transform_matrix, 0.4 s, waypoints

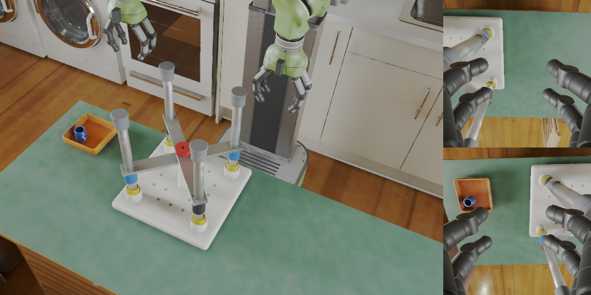R 575 -206 379, 0 0 -100, -1 100 0, 60, tips 19 -38 147, 18 38 147, -18 39 146, -18 -38 146. L 575 213 379, -1 0 -100, 0 100 0, 61, tips 19 38 146, 18 -38 146, -18 -38 147, -18 38 146. Base. Camera 1374 427 1081, -62 -28 -74, -45 89 4
right matrix: -1.000 -0.006 -0.002 0.575 -0.006 1.000 -0.001 -0.206 0.002 -0.001 -1.000 0.379; gripper: 0.060; thumb: 0.019 -0.038 0.147; index: 0.018 0.038 0.147; middle: -0.018 0.039 0.146; ring: -0.018 -0.038 0.146
left matrix: -1.000 -0.002 -0.005 0.575 -0.002 1.000 -0.003 0.213 0.005 -0.003 -1.000 0.379; gripper: 0.061; thumb: 0.019 0.038 0.146; index: 0.018 -0.038 0.146; middle: -0.018 -0.038 0.147; ring: -0.018 0.038 0.146
base: 0.000 0.000 0.000

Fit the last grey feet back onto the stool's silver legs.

right matrix: -1.000 -0.006 -0.003 0.575 -0.006 1.000 -0.005 -0.208 0.003 -0.005 -1.000 0.378; index: 0.018 0.039 0.146; ring: -0.018 -0.038 0.147
left matrix: -1.000 -0.003 -0.005 0.575 -0.003 1.000 0.000 0.212 0.005 0.000 -1.000 0.379; gripper: 0.060; thumb: 0.018 0.038 0.146; index: 0.018 -0.039 0.146; middle: -0.018 -0.039 0.146
